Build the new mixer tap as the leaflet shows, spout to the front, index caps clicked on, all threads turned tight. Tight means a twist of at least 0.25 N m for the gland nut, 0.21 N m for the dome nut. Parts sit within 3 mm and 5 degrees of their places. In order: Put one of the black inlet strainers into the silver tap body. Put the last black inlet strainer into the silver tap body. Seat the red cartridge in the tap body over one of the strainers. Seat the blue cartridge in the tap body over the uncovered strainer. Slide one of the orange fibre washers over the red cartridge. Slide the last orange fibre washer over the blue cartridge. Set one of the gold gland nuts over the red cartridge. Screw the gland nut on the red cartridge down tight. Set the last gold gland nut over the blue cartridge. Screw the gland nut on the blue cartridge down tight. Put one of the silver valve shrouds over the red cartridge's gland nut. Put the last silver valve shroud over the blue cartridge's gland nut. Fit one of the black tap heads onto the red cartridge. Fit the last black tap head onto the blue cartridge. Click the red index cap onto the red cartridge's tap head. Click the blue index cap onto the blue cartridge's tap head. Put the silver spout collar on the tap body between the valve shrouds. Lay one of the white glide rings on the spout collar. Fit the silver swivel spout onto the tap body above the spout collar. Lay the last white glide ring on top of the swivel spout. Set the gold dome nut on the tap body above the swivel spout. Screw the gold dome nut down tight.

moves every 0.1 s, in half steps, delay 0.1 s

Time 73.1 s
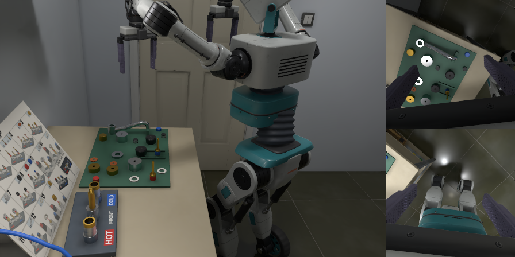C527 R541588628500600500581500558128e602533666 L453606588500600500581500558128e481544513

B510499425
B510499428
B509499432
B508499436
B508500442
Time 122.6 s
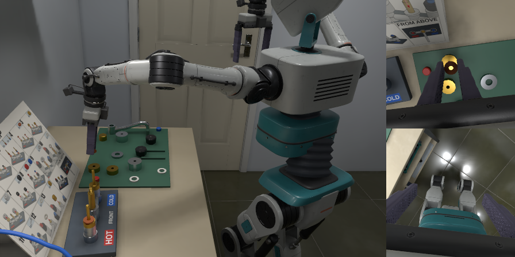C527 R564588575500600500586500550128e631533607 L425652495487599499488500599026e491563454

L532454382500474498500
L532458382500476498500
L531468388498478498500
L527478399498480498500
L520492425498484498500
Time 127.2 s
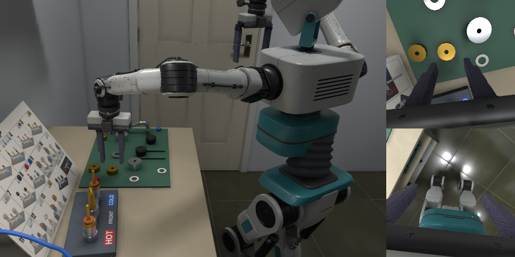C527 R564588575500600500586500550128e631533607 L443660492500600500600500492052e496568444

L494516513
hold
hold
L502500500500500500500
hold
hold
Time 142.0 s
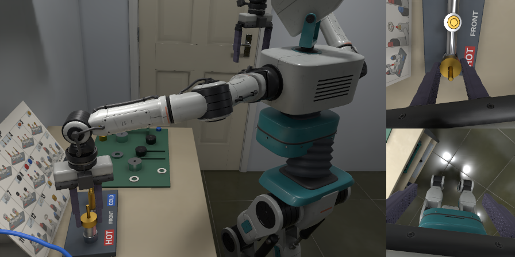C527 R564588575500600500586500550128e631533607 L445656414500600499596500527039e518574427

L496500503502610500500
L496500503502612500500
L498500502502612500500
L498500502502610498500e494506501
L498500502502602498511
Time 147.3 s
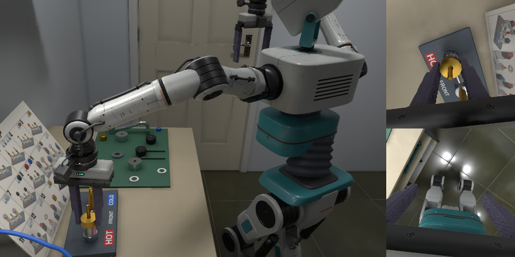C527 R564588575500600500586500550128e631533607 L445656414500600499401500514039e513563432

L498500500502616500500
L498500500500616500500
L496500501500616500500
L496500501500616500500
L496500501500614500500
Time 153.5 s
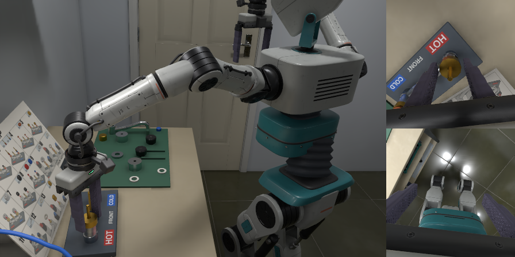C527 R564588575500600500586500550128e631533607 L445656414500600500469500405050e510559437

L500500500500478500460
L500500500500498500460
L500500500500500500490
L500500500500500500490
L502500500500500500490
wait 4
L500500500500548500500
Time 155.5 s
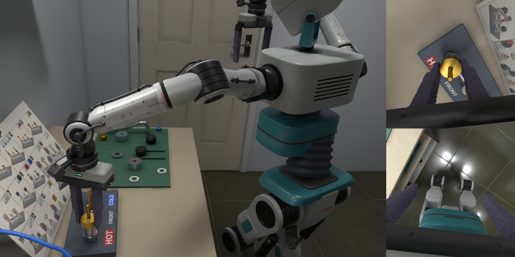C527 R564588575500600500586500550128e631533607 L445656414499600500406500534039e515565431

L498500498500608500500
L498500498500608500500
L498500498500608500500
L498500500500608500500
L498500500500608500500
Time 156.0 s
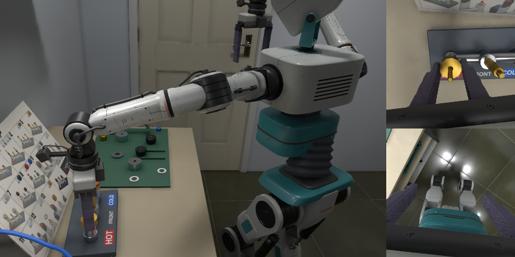C527 R564588575500600500586500550128e631533607 L445656414499600500481500598039e517570428

L498500500500608500500e498508498
L498500500500606500500
L498500500500606500500
L498500500500608500500
L498500500500608500500
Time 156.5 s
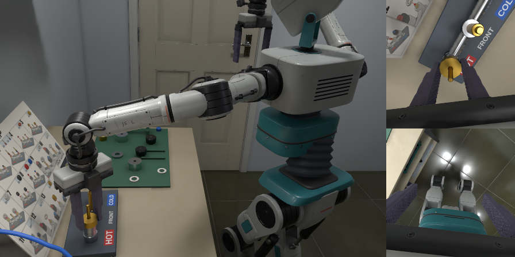C527 R564588575500600500586500550128e631533607 L445656414500600500574500567039e518573427

L498500500500608500500
L498500500500608500500
L498500500500608500500
L498500502500608500500
L498500502500600500500
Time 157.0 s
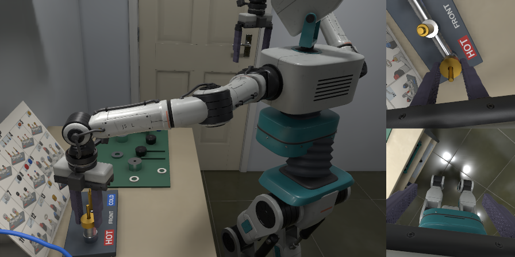C527 R564588575500600500586500550128e631533607 L445656414500600500596500470039e518577426

L498500500500562500500
L500500500500522500500
hold
hold
L498500500500516500500
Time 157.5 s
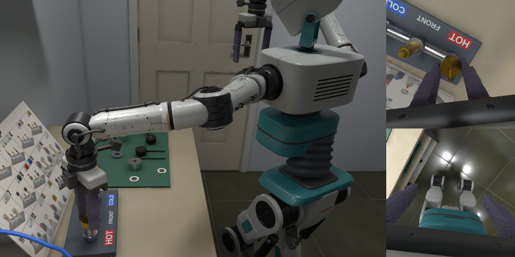C527 R564588575500600500586500550128e631533607 L445657414500600500572500430039e518578426

L498500500500528500500
L498500500500522500500
hold
hold
L500500502500504500511
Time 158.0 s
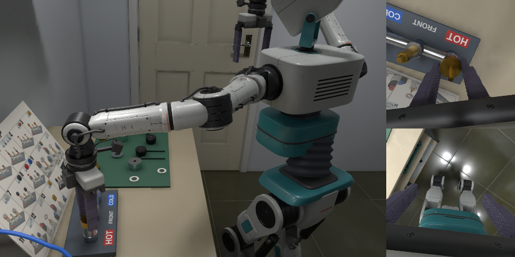C527 R564588575500600500586500550128e631533607 L445657414500600500563500422039e518578426

hold
hold
hold
hold
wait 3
L500478498
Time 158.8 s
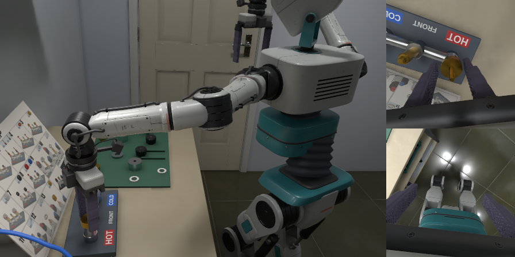C527 R564588575500600500586500550128e631533607 L445657414500600500561500421050e518578426

L500454500500498500500
L499434506500484500500
L496424519500468500500
L488438553500446500500e494460511
L480462587500428498500
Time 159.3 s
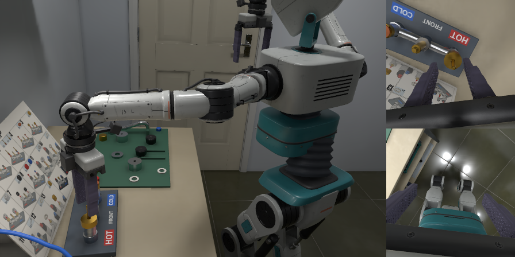C527 R564588575500600500586500550128e631533607 L444643416500600500571500429050e519573426

L476490610500416498500
L472510621500410500500
L471522624500406500500
L471530626500404500500
L473538625502404502500
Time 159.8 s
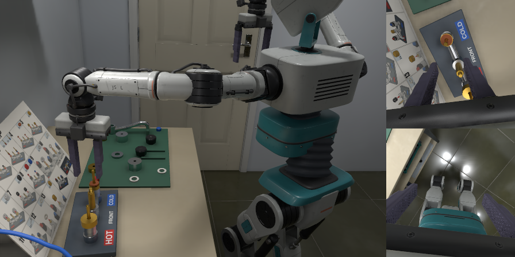C527 R564588575500600500586500550128e631533607 L437640446500600499600500501050e511568433

L473544623502404502500
L472546621500404500500
L472550619500404500500
L474554611500408502500
L476552600500416502500
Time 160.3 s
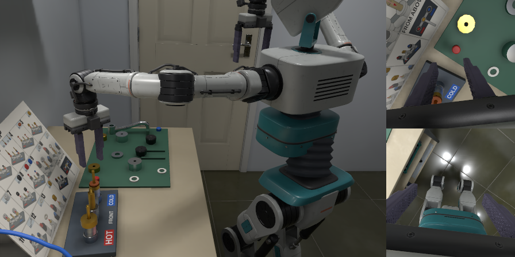C527 R564588575500600500586500550128e631533607 L429653480501600500560500580050e494574445

L483544572502436502500
L490534543502458502500
L495516517500478502500
L499504504
hold
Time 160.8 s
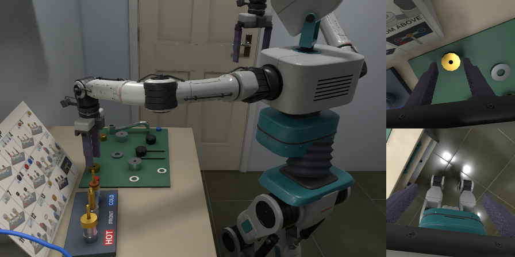C527 R564588575500600500586500550128e631533607 L425663497500600500512500599050e486582455

hold
L500506500500526500500
L502512500500552500500
L502514500500562498500
L500514500500560500500
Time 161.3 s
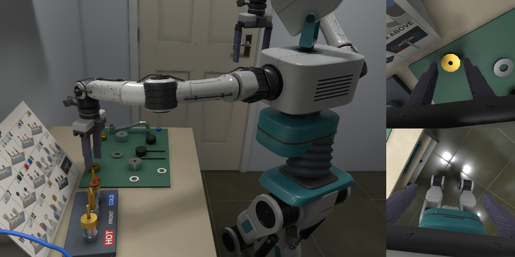C527 R564588575500600500586500550128e631533607 L426665497500600500531500595050e486582455

L500518500500540500500
L500522500500520500500
L500524500500508500500
L500522500500502500485
L500514500
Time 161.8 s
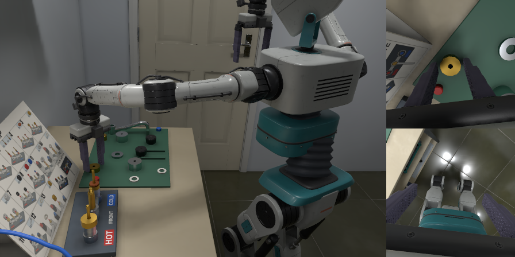C527 R564588575500600500586500550128e631533607 L426670497500600500560500580050e486583456

hold
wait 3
L500500500500500500494
hold
hold
L500480498
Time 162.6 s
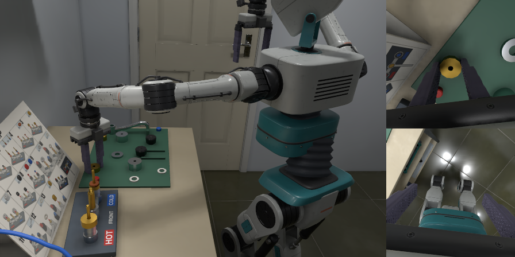C527 R564588575500600500586500550128e631533607 L426672497500600500560500580041e485584457

L501456494500502500500
L507432474500508500500
L515418450500512500500
L520416423502512500500e543456447
L527422405502512498500
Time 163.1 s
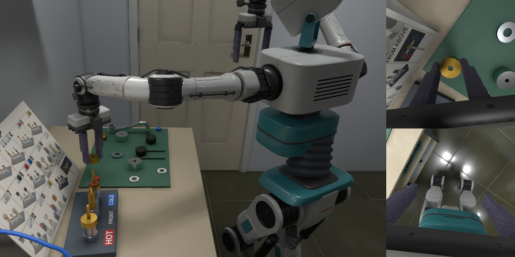C527 R564588575500600500586500550128e631533607 L428656489499600500565501576041e489578451

L529432397500514498500
L530440392498514498500
L529454395500512498500
L525468406500510500500
L519486431498508500500
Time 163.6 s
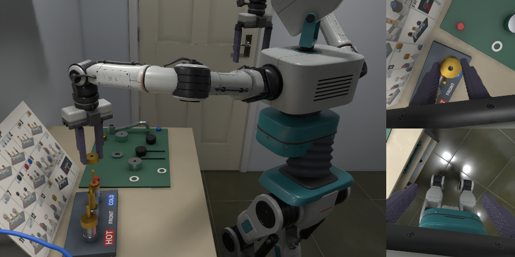C527 R564588575500600500586500550128e631533607 L436640461500600501574499567041e505567437

L512500457498506500500
L504504481
hold
hold
hold
hold
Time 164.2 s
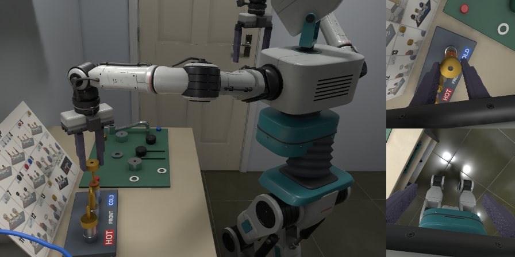C527 R564588575500600500586500550128e631533607 L438639452500600500576500564041e511565433

L500516500
L500530502
L500532502
L500528500
L500516500
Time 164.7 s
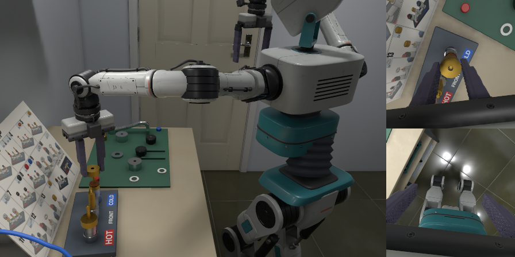C527 R564588575500600500586500550128e631533607 L438645453500600500576500565041e510566433

hold
hold
L500510500500500500490
L500520500
L500528500
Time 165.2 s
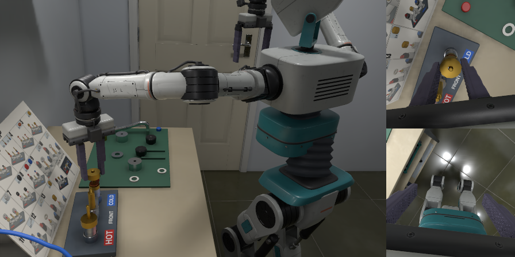C527 R564588575500600500586500550128e631533607 L438648453500600500576500564040e510567433

L500532500
L500530500
L500522500500508500500
L500512500500544500500
L500504500500584500500
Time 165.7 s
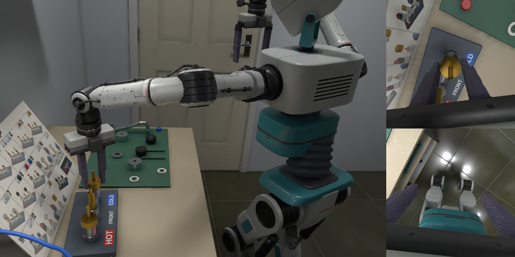C527 R564588575500600500586500550128e631533607 L438655453500600500581500559040e509569434

L500504500500602500500
L500504500500604500500
L498504500500604500500
L498504500500606498500
L498504500500606500500
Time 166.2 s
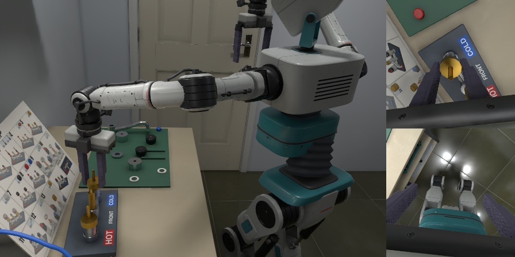C527 R564588575500600500586500550128e631533607 L438655453500600500595500468040e509571433

L498504500500606500500
L498504500500606500500
L498504500500604500500
L498504500500604500500
L498504500500598500510
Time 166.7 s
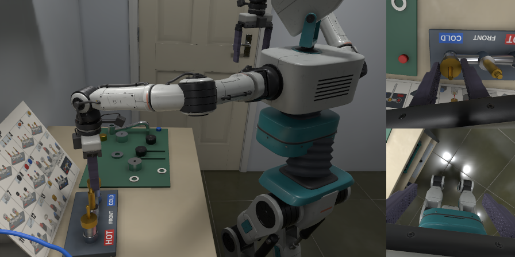C527 R564588575500600500586500550128e631533607 L438655453500600500525500403040e509573432

L498504500500562500500
L498504500500522500500
hold
hold
hold
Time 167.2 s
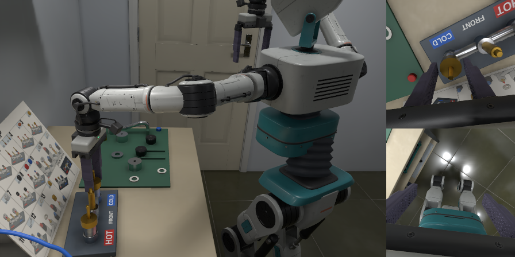C527 R564588575500600500586500550128e631533607 L438656453500600500487500401050e509574432

L502498500500454500500e502504498
L500500500500406500500
L500500500500390500500
L500500500500390500500
L500500500500390500500
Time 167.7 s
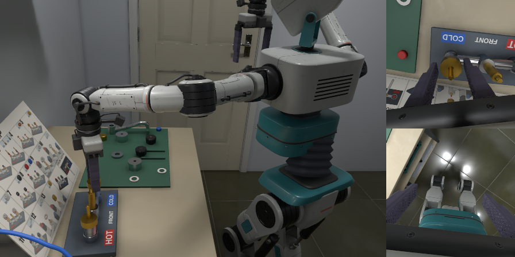C527 R564588575500600500586500550128e631533607 L438655453500600500552500414050e509574432

L500500500500390500500
L500500500500390500500
L500500500500390500500
L500500500500390500500
L500500500500390500500
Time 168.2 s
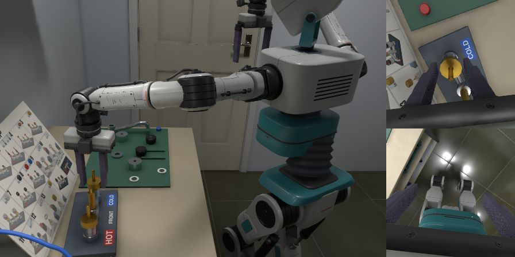C527 R564588575500600500586500550128e631533607 L438656453500600500600500503050e509571433

L500500500500390500500
L500500500500390500500
L500500500500390500500
L500500500500390500500
L500500500500390500500e497492505
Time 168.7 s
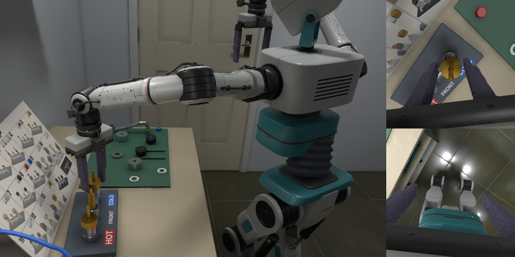C527 R564588575500600500586500550128e631533607 L438655453500600500537500593050e508567435

L500500500500390500500
L500500500500390500500
L500500500500390500500
L500500500500390500500
L500500500500390500500
